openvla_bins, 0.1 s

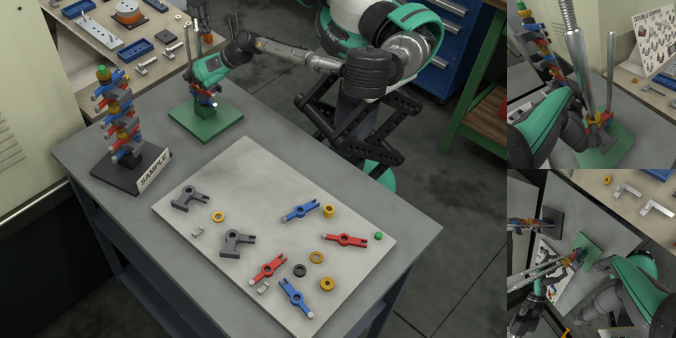R -133 -449 1444, 51 76 -41, -41 63 65, 96, tips 15 -12 123, 21 106 124, 4 106 125, -13 107 122, -28 104 102. L -146 -254 1403, -21 22 95, 91 -31 27, 16, tips 17 -25 107, 18 -66 108, 6 -45 64, -10 -43 56, -22 -42 52. Base. Camera 1079, -1 -63 -77

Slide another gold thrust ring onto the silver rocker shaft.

128 128 128 128 128 128 255 128 128 128 128 128 128 128 128 128 128 128 128 128 128 128 128 128 128 128 128 128 1 128 128 128 128 128 128 128 128 128 128 128 128 128 128 128 128 128 128
